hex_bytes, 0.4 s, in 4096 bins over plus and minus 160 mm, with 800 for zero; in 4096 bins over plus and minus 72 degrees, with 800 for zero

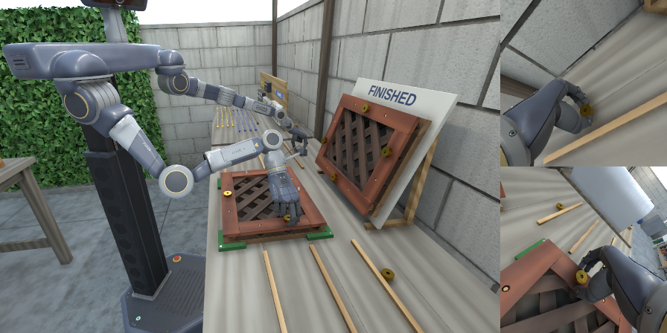R 100 467 606, 0 100 0, 30 0 -95, 37, tips 14 21 124, 24 73 126, 6 73 126, -10 40 62, -21 39 55. L 258 518 1290, 0 100 0, -99 0 -12, 22, tips 16 -28 124, 24 -65 126, 7 -65 125, -10 -43 56, -22 -42 51. Base. Camera 536, -2 43 90, 100 4 0

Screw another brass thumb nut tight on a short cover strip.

8108068098098055009AB80D80980D8008008008008008008037FD8217FE800819800800800800800800EBB800800800800800800800800800800800800800800800800800800
